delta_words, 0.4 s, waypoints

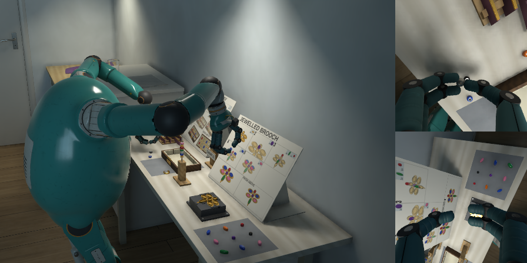R 123 576 1409, 33 94 6, -70 29 -65, 22, tips 0 -20 130, 12 19 131, -12 19 130. L -226 804 2026, 5 100 4, 98 -4 -19, 5, tips 0 13 129, 12 -11 130, -12 -8 130. Base. Camera 846, 1 34 94, 100 -2 0

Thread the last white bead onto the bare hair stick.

R down 1 tipaway 0 open 1t500500500i500499500m500500500 L right 38 up 56 near 73 tipaway 3 tipright 5 close 1t500499500i500501500m500500500
